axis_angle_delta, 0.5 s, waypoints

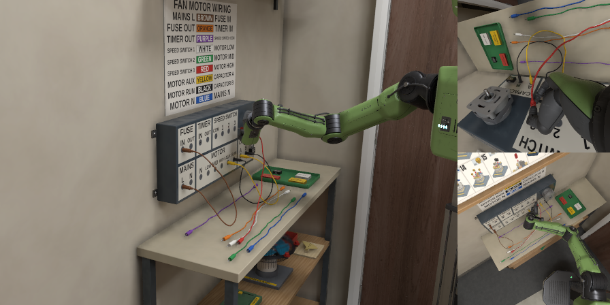R 396 -689 281, -5 -100 2, -7 -2 -100, 1, tips 18 34 106, 18 56 108, 6 45 63, -10 43 57. Base. Camera 1206 844 647, -42 -87 -25, -90 43 2

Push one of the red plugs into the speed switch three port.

position: 0.1 0.1 0.0; rotation: -0.51 -0.46 0.73 0.3; gripper: 0.1; thumb: 0.0 0.3 -0.2; index: 0.1 -0.4 -0.3; middle: 0.0 0.0 0.0; ring: 0.0 0.0 0.0
base: 0.0 0.0 0.1
